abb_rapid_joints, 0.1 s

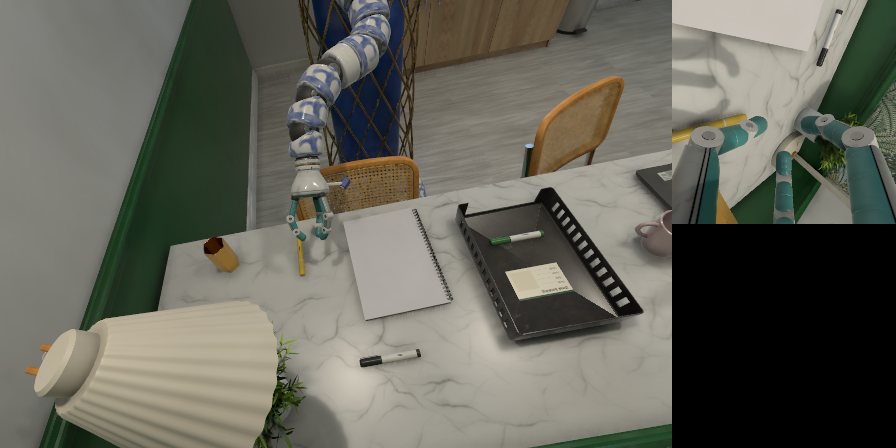R joints 23 -6 -29 31 -15 -19 -44, 669 -269 133, 76 -10 -64, 60 -26 75, 41, tips 0 -29 147, 25 14 147, -25 14 147. Torso joints 731. Camera 1083 -193 748, -57 -3 -82, 14 98 -13
MoveAbsJ [23.5,-5.5,-28.6,30.8,-15.2,-19.4,-43.7], vmax, fine, tool0;
g_MoveTo 41.4;
Set_thumb [0.0,-28.6,147.1];
Set_index [25.0,14.1,146.6];
Set_middle [-25.0,14.2,146.6];
Set_torso [730.8];

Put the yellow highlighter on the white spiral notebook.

MoveAbsJ [33.0,-5.6,-27.5,30.4,-11.0,-22.1,-28.0], vmax, fine, tool0;
g_MoveTo 41.6;
Set_index [25.3,14.2,146.7];
Set_middle [-25.3,14.2,146.7];
